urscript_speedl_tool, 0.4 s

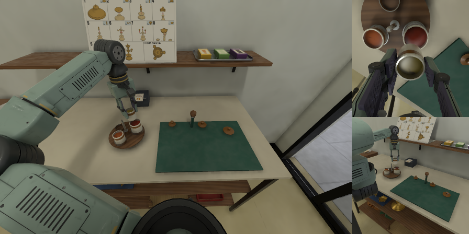R -209 361 434, 1 100 0, 71 0 70, 40. Base. Camera 554, 0 68 73, 100 0 0

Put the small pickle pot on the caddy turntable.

speedl(in_tool([0.185, -0.096, 0.014, 0.00, 0.00, 0.00]), a=5)
rq_move(252)
set_base([0.000, 0.000, 0.000])
